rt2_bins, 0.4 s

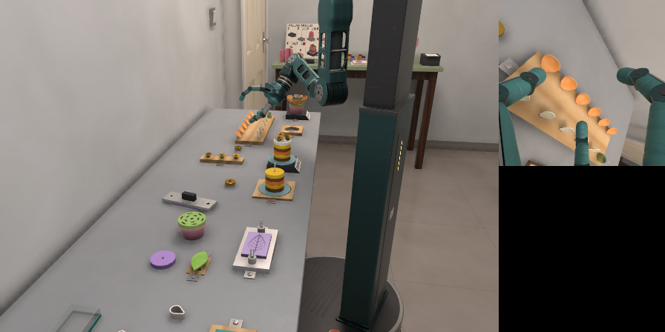R 404 -52 118, 77 18 -62, 50 -77 40, 99, tips 0 -58 152, 50 29 153, -50 29 153. Base. Camera -411 1268 560, 49 -78 -40, -85 -53 -1

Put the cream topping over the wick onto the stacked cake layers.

0 58 112 103 129 126 70 83 128 128 128 128 128 128 128 128 128 128 128 128
